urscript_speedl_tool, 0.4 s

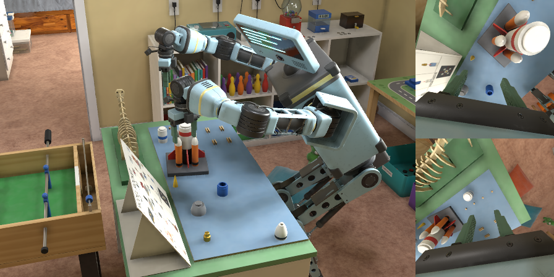R -184 826 2019, 0 100 0, 10 0 99, 42. L -91 886 1619, 0 100 0, 81 0 59, 74. Base. Camera 1096, 0 48 88, 100 0 0

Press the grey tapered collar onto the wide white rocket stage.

speedl(in_tool([0.000, 0.000, 0.000, 0.00, 0.00, 0.00]), a=5) # right
rq_move(157) # right
speedl(in_tool([-0.186, -0.075, 0.105, 0.01, -0.01, -0.23]), a=5) # left
rq_move(82) # left
set_base([0.000, 0.000, 0.000])
